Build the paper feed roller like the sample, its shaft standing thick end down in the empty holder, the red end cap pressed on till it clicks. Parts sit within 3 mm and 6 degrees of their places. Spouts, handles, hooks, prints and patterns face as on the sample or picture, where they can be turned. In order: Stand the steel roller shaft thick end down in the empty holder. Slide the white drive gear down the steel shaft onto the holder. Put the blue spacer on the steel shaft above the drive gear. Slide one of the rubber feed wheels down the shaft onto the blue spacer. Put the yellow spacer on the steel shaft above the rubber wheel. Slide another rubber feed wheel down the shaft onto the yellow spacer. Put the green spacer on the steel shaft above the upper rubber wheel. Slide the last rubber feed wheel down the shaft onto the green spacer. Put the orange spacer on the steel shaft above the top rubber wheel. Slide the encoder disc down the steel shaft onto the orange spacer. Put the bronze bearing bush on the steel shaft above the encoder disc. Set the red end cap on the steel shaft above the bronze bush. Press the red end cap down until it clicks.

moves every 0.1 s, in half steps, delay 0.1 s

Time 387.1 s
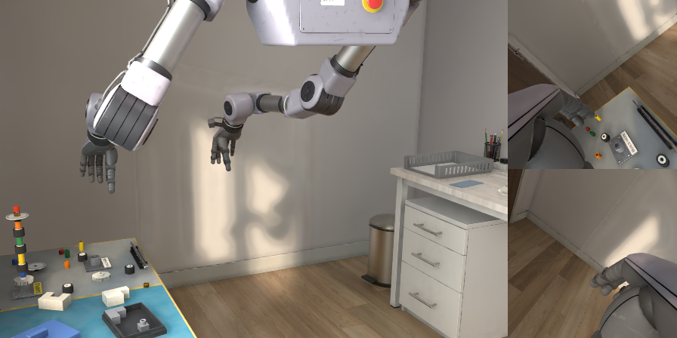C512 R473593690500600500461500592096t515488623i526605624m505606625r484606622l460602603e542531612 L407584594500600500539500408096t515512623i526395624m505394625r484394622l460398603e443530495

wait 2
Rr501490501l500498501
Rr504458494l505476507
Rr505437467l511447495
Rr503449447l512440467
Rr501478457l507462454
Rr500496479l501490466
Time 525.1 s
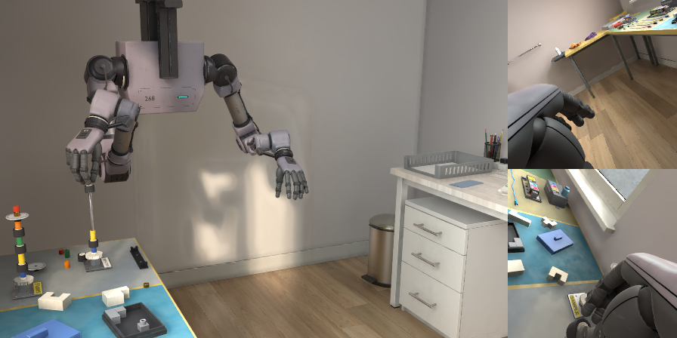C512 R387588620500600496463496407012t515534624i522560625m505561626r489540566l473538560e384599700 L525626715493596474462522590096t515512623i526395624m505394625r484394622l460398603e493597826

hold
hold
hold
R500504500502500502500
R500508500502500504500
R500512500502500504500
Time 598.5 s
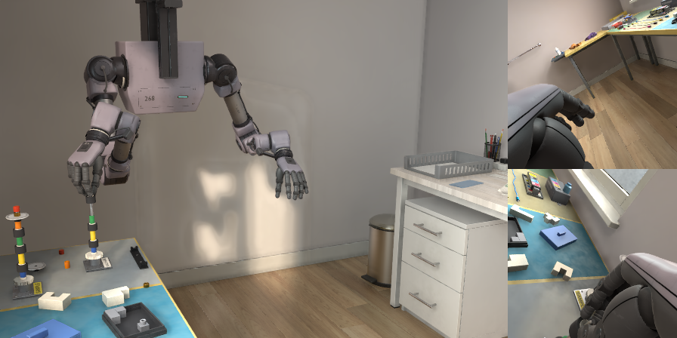C512 R388598620501600494462495408006t515536624i521557625m505556624r489540566l473538560e381603708 L525626715493596474462522590096t515512623i526395624m505394625r484394622l460398603e493597826

R502552506m500503503
R502552506
R500552506t500502500
R502546506
R502540506m500504503
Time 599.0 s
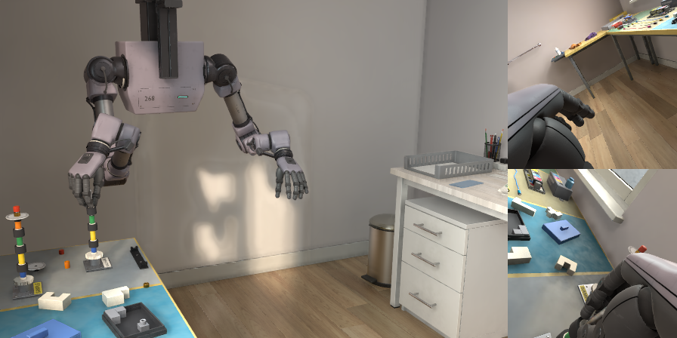C512 R387606620501600493462494408006t515536625i521557625m505556624r489540566l473538560e379605712 L524626715493596474462522590096t515512623i526395624m505394625r484394622l460398603e493597826

Rm500504504
hold
Rm500505504
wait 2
R502522506m500506504
R500512504t501501499i500501500m500508504
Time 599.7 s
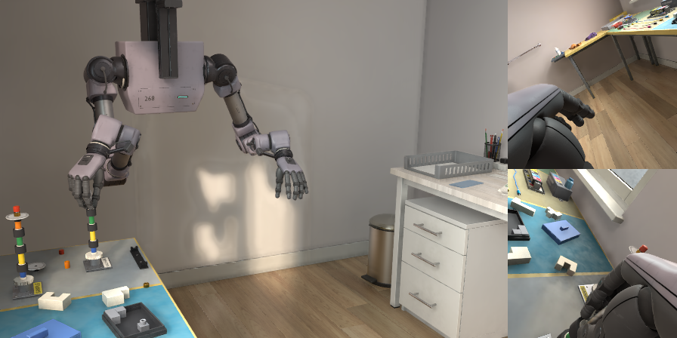C512 R387606620501600493462494408006t515536625i521558625m505556624r489540566l473538560e379605712 L524626715493596474462522590096t515512623i526395624m505394625r484394622l460398603e493597826

R500504502t501497499i500505500m500513504
R500500500t500491499i501508500m500517504
R500498500t500488500i501510500m500520503
Rm500515501
Rm500502498
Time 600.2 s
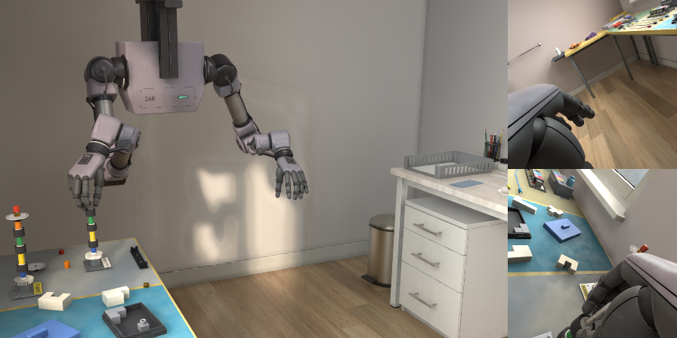C512 R387605620501600495462496407028t515527624i522567625m505575628r489540566l473538560e379604710 L525626715493596474462522590096t515512623i526395624m505394625r484394622l460398603e493597826

Rm500493497
R498500500
R490492504m500495499
R480486508
R464486512498506494500
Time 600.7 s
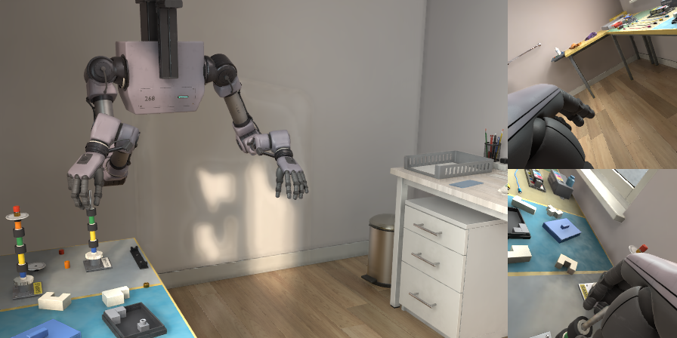C512 R387605620501600495462496407030t515524624i522569625m505570625r489540566l473538560e378604710 L525626715493596474462522590096t515512623i526395624m505394625r484394622l460398603e493597826

R450494516494514486500
R438518522492518480500
R432544521490520476500
R436566518488522476500
R444576512488524476500
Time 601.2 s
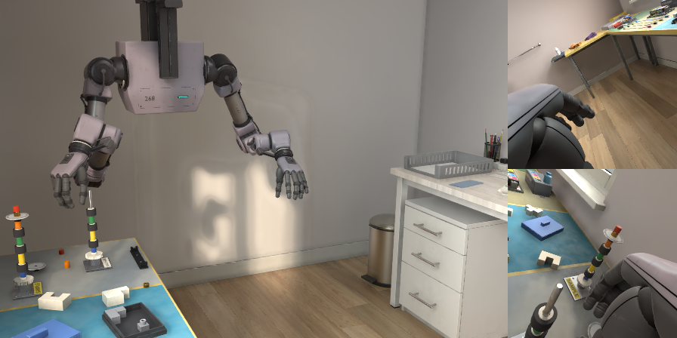C512 R374607625514598488451496413030t516524624i522569625m505569625r489540566l473538560e355606716 L525626715493596474462522590096t515512623i526395624m505394625r484394622l460398603e493597826

R460584506486524476500
R474580500486524478500
R486574496484524478500
R494564494482524478500
R498556492482524480500
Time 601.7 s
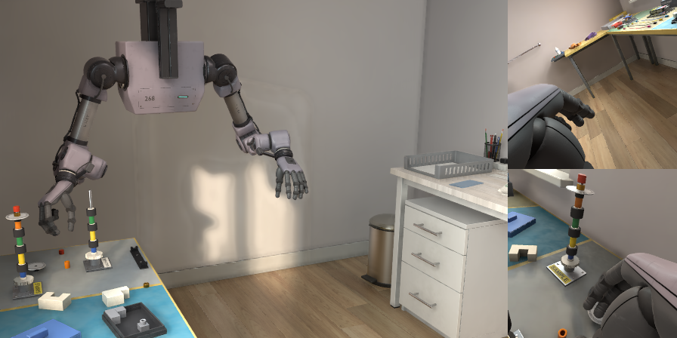C512 R364629625531590470431499427030t516524624i522569625m505569625r489540566l473538560e337605733 L525626715493596474462522590096t515512623i526395624m505394625r484394622l460398603e493597826

R500548492484522484500
R502532492488514488500
R504522494492510492500
R502510496
hold
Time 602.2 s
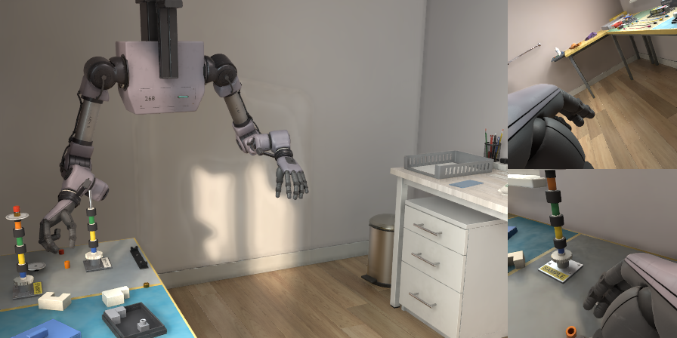C512 R365638622536582456422500438030t516524624i522569625m505569625r489540566l473538560e341607737 L525626715493596474462522590096t515512623i526395624m505394625r484394622l460398603e493597826

hold
hold
R502506496t499502500i500498500m500499500
R506516490t500503500m500498500r500500499l500500499
R510524486t500500501i500499500m500499500r500500501l500499500
R512528484t500499500r500500501l500499500
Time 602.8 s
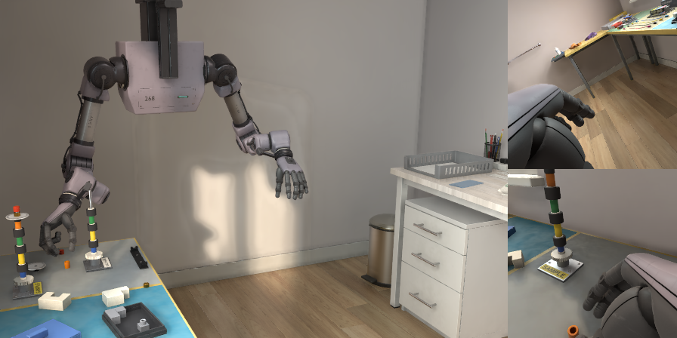C512 R365640621535582455421500438027t515526624i522568625m505568625r489540566l473538560e343607736 L525626715493596474462522590096t515512623i526395624m505394625r484394622l460398603e493597826

R510526486t499500500l500500501
R508518490t500502500i500499500m500498500l500501500
R506514492t500505500i500495500m500495500
R504512494
Rt500505500i500495500m500495500
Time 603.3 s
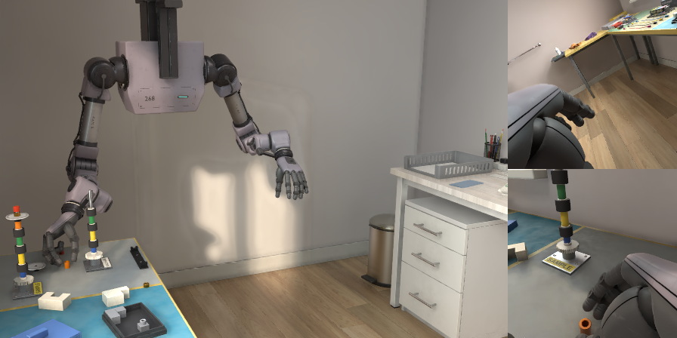C512 R368646618535582455421500438021t515528624i522565625m505564625r489540567l473538560e348608734 L525626715493596474462522590096t515512623i526395624m505394625r484394622l460398603e493597826

Rt500504500i500495500m500495500
R500500500t500504500i500495500m500495500
Rt500504500i500495500m500495500
Rt500504500i499495500m500495500
Rt500499500i500499500m500495500
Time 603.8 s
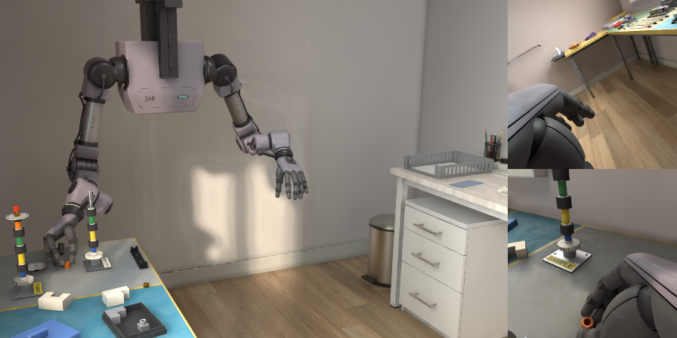C512 R368646618535582455421500438010t515533625i521559626m505557626r489540567l473538560e348608733 L525626715493596474462522590096t515512623i526395624m505394625r484394622l460398603e493597826

Rt500504499i500498499m500499499r500500499
Rt501506498i500498499r500500497l500500498
Rt501508498i500496499m500499499
Rr500500497l500500497
Rt500506499r500500497
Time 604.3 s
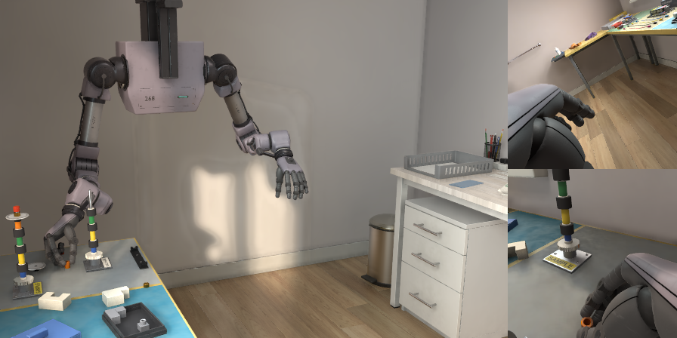C512 R368646618535582455421500438008t515534624i521558626m505556625r489540564l473538558e348608733 L525626715493596474462522590096t515512623i526395624m505394625r484394622l460398603e493597826

Rl500500498
R500498500
R500488500
R500472500500498500500
R500444498500488500500
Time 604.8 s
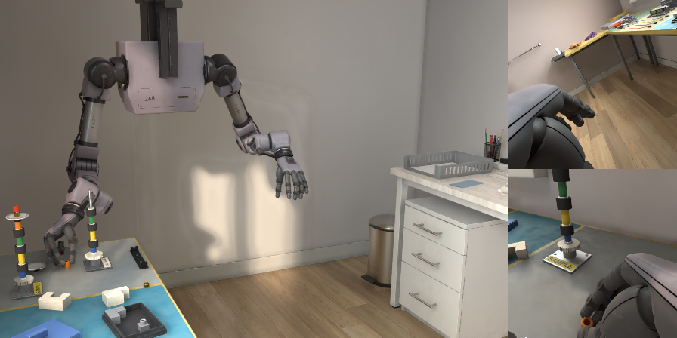C512 R368645618535582455421500438008t514534625i521558626m505556625r489540561l473538556e348608733 L525626715493596474462522590096t515512623i526395624m505394625r484394622l460398603e493597826

R502422496500478500500
R504410494500470502500
R506406494502466502500
R510400494502464504500
R512398496502464504500
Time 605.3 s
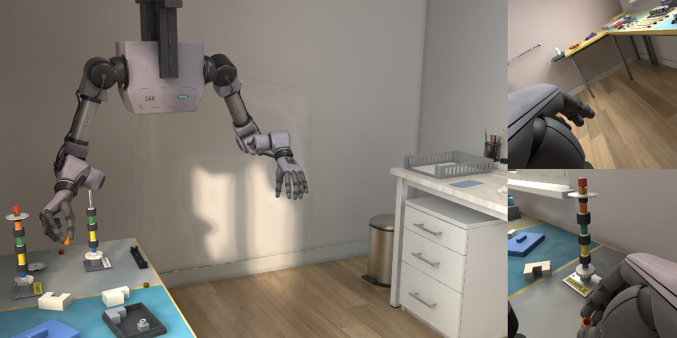C512 R370623617544583465438500422008t514534625i521558626m505556625r489540561l473538555e332602726 L525626715493596474462522590096t515512623i526395624m505394625r484394622l460398603e493597826

R516396498500464502500
R518396500500464502500
R524404504502464504500
R532412506502464504500
R544432508500466504500
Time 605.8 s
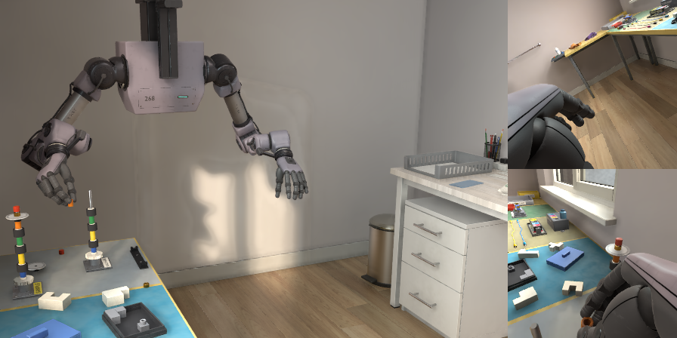C512 R374599618549585479464498407008t514534625i521558626m505556625r489540561l473538555e315589714 L524626715493596474462522590096t515512623i526395624m505394625r484394622l460398603e493597826

R552450510500468504500
R550476510500476502500t502506498r500501499l500501499
R538492506500484500500
R518500502500492500500
R506500500
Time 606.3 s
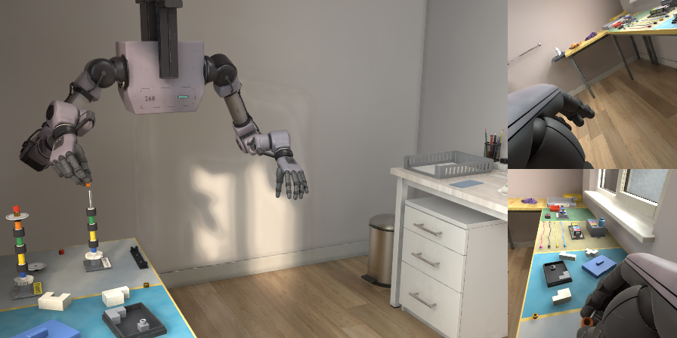C512 R386588620550586491487498401008t515534624i521558626m505556625r488541561l473539555e321589706 L525626715493596474462522590096t515512623i526395624m505394625r484394622l460398603e493597826

hold
hold
R498504500500500502500
R498508500500500504500
R498512502
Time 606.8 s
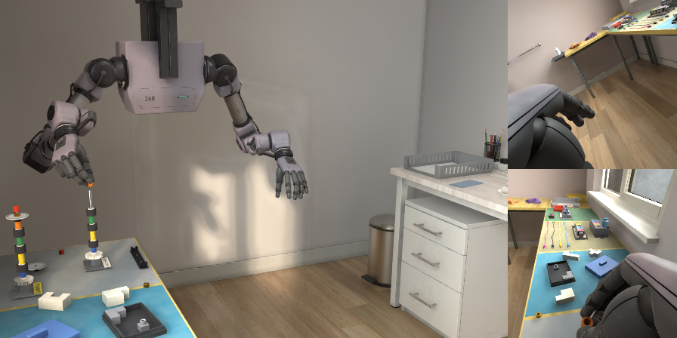C512 R386589620550586492489497401008t515534624i521558626m505556625r488541560l473539555e323591706 L525626715493596474462522590096t515512623i526395624m505394625r484394622l460398603e493597826

R500514500
R498516500
R500516500
R500526500
R500538500
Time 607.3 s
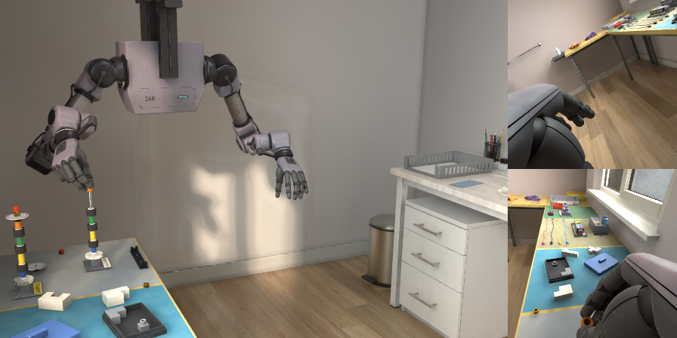C512 R386593620549587492489497401008t515534624i521558626m505556625r488541560l473539555e324593709 L525626715493596474462522590096t515512623i526395624m505394625r484394622l460398603e493597826

R500548500
R500548500
R500536500
R500522500
hold
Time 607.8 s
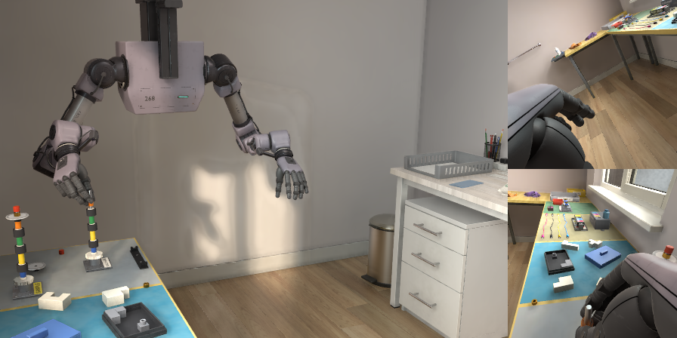C512 R386603620549587492489497401008t515534624i521558626m505556625r488541560l473539555e327597714 L525626715493596474462522590096t515512623i526395624m505394625r484394622l460398603e493597826

Rt500505499
hold
R500500500
Rt500504499i500496499
Rt500501500i500499500m500499500
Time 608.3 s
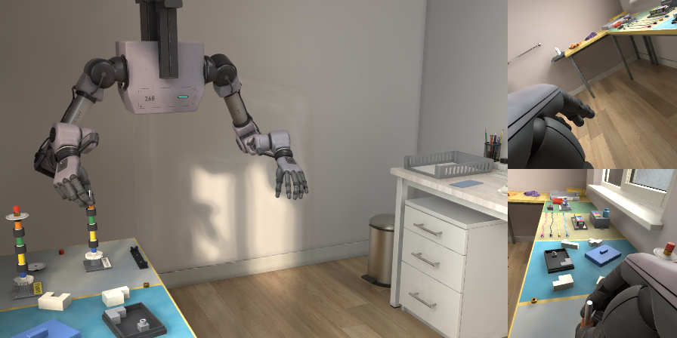C512 R386604620549587492488497401008t515534625i521558626m505556625r488541560l473539555e327597714 L525626715493596474462522590096t515512623i526395624m505394625r484394622l460398603e493597826

R500498500t500499500i500501500m500501500
hold
Rt500499500i500501500m500502500
Ri500501500
Rt500497500i500503500m500503500
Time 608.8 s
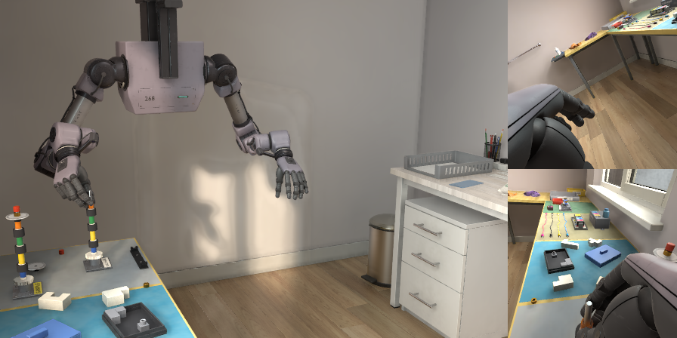C512 R386604620549587492488497401011t515532625i521559626m505557625r488541560l473539555e327597714 L525626715493596474462522590096t515512623i526395624m505394625r484394622l460398603e493597826

Rt500494500i501507500m500508500r500500502l500500501
Rm500508500r500499504l500499503
Rt500498500r500499504l500499504
Ri500501500r500499503
R498496502i500500499r500500502l500500502
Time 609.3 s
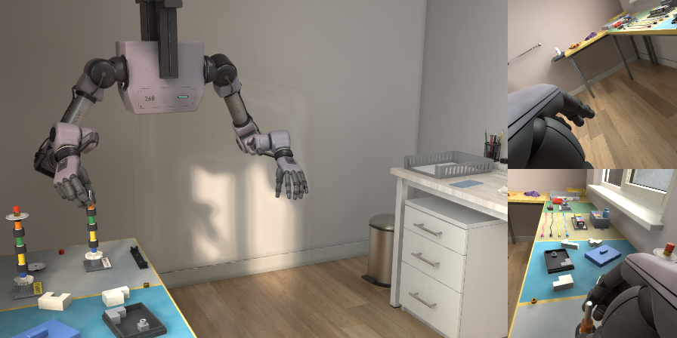C512 R386604620549587492488497401024t515527625i522566626m505566626r489540564l473538558e327597714 L525626715493596474462522590096t515512623i526395624m505394625r484394622l460398603e493597826

R492484502t500497499i500503499m500504499
R476478502500500504500t500493500i501507500m500507500
R452484500502502510500t500490500i501510500m500510500
R432504497504502514500t500489500i501511500m500510500
R422532491504500516500t500489500i501511500m500511500
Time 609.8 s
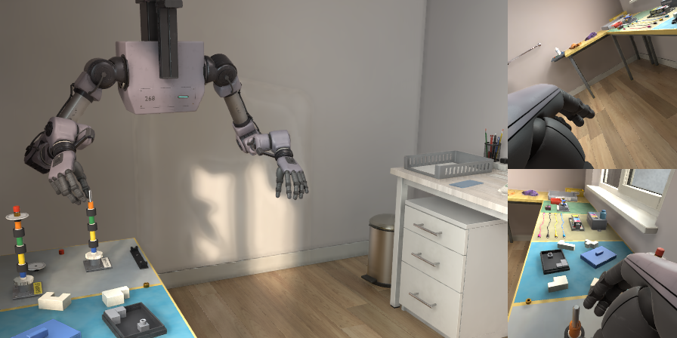C512 R379600621545589492488498401040t515520625i523574626m505575625r489540566l473538559e313586712 L525626715493596474462522590096t515512623i526395624m505394625r484394622l460398603e493597826

R420556485504500518500t500488500i501511500m500511500
R426572479504502522500i501508500m500508500
R436578474504502526500
R446580470504500532500m500502500
R452582472506500534500
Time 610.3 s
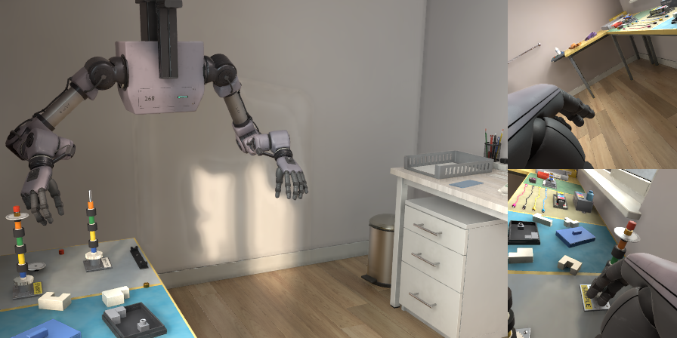C512 R359617616526596496488499401066t514507625i524587626m505587625r489540566l473538559e311585714 L525626715493596474462522590096t515512623i526395624m505394625r484394622l460398603e493597826

R458584482506500534500
R464578490506500532500
R478560498504500524500
R492536498502500514500
R498516500
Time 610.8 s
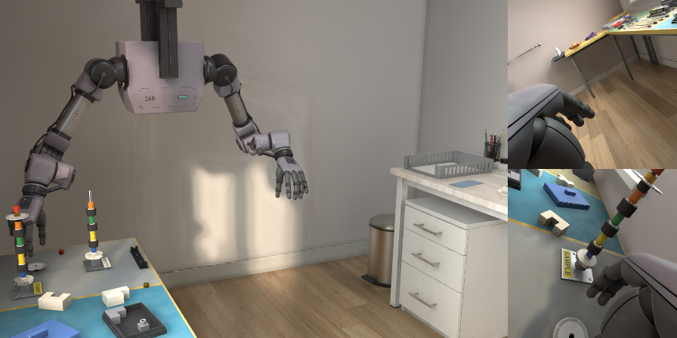C512 R349635612503600500488501401067t514506625i524587626m505588625r489540566l473538559e324595714 L525626715493596474462522590096t515512623i526395624m505394625r484394622l460398603e493597826

hold
R500500500
hold
R500504500
R500512500t501501500i500499500m500499500r500500499
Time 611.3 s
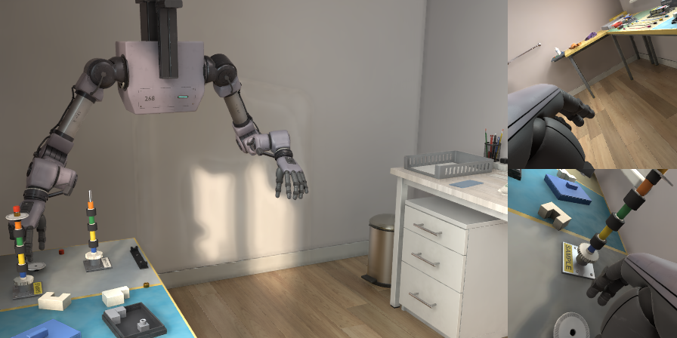C512 R349637612500600501488501401067t514506625i524587626m505588625r489540566l473538559e326596714 L525626715493596474462522590096t515512623i526395624m505394625r484394622l460398603e493597826

R500522500t501500500r500500501
R500530500t500501500r500500501
R500534500t500502500m500499500r500500499l500500499
R500528500t500499500r500499500l500499500
R500520500t500501500i500499500m500499500r500500499
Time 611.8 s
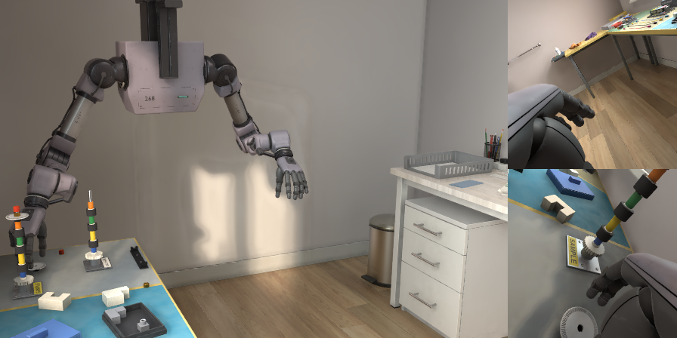C512 R349643612500600501488501401065t515507625i524587626m505587625r489540566l473538559e329598715 L525626715493596474462522590096t515512623i526395624m505394625r484394622l460398603e493597826

R500516500t500499500r500500501l500500501
R500514500t500504500i500496500m500496500
Rt500507500i499493500m500493500
Rt500510500i499491500m500490500
Rt500509500i500495500m500495500
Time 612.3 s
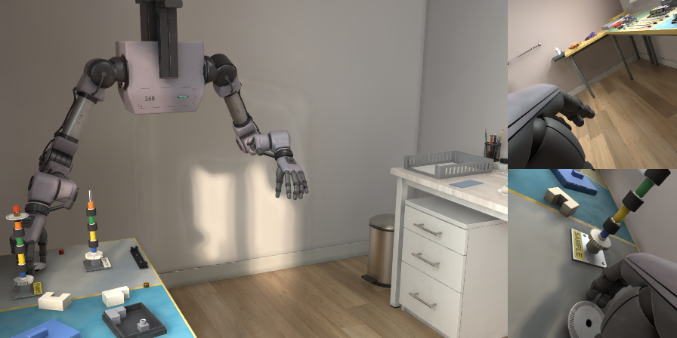C512 R349647612500600501488501401055t515511625i524581626m505581625r489540566l473538560e331599716 L525626715493596474462522590096t515512623i526395624m505394625r484394622l460398603e493597826

Rt500503500i500495500m500495500
Rt500500499i500499500m500499500
Rr500500498l500500499
Rt500501500l500500498
Rt500503500i500499499m500498499r500500498
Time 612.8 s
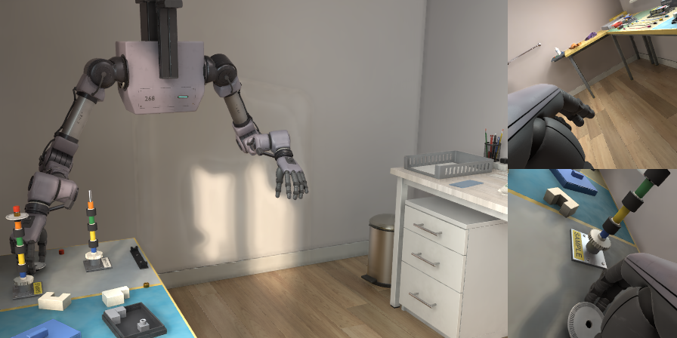C512 R349647612500600501488501401048t515514624i523577626m505577626r489540566l473538560e331599716 L525626715493596474462522590096t515512623i526395624m505394625r484394622l460398603e493597826

hold
Ri500498500l500500499
Rm500499500r500500499
hold
R500496500
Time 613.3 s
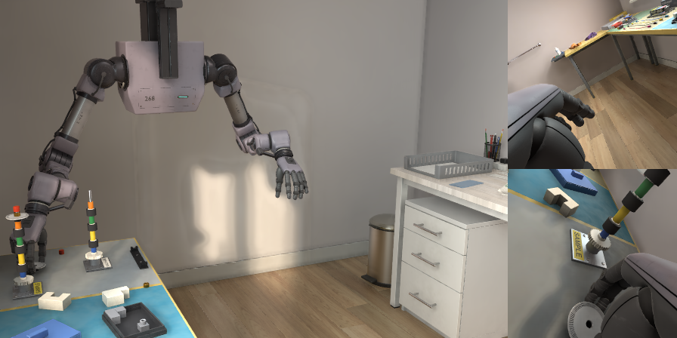C512 R349647612500600501488501401047t515514624i523576625m505577625r489540564l473538557e331599716 L525626715493596474462522590096t515512623i526395624m505394625r484394622l460398603e493597826

R500482500
R502462500
R508436502500496498500
R516418504500492498500
R524406508500490498500
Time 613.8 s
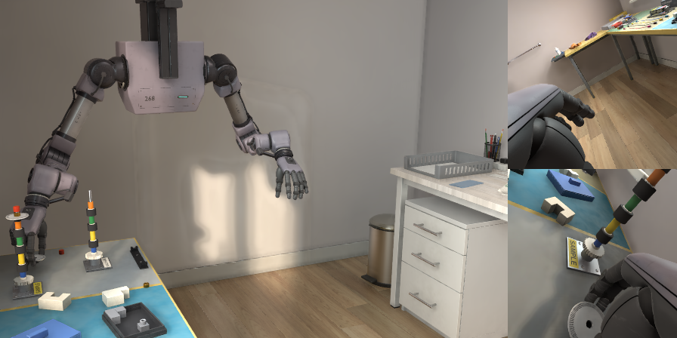C512 R350637613501600500490500401047t515514624i523576625m505577625r489540563l473538557e325596714 L525626715493596474462522590096t515512623i526395624m505394625r484394622l460398603e493597826

R532404510502492498500
R536406510502492498500
R540402512502492496500
R542404514502492496500i500499500m500498500
R544406514502492498500t500501500i500499500m500498500
